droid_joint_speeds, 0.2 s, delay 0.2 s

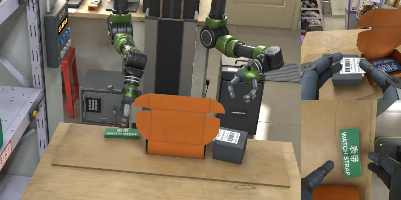R joints -18 -2 102 -17 -63 -169, 509 -136 89, 2 -18 -98, -99 -11 0, 64, tips 0 -41 145, 12 40 147, -12 40 147. L joints 42 -10 110 73 -105 23, 489 302 215, 86 -28 -42, -31 -95 0, 31, tips 0 25 146, 12 -24 147, -12 -24 147. Torso joints 770. Base. Camera 2180 101 1116, -87 -7 -49, -10 99 4

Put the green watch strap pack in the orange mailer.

[0.03, 0.01, -0.30, -0.05, 0.28, 0.08, 0.50, 0.000, 0.000, 0.000, 0.000, 0.000, 0.000, 0.000, 0.000, 0.000, 0.00, 0.00, 0.00, 0.00, 0.00, 0.00, 0.75, 0.000, 0.000, 0.000, 0.000, 0.000, 0.000, 0.000, 0.000, 0.000, 0.000, 0.000, 0.000, 0.00]
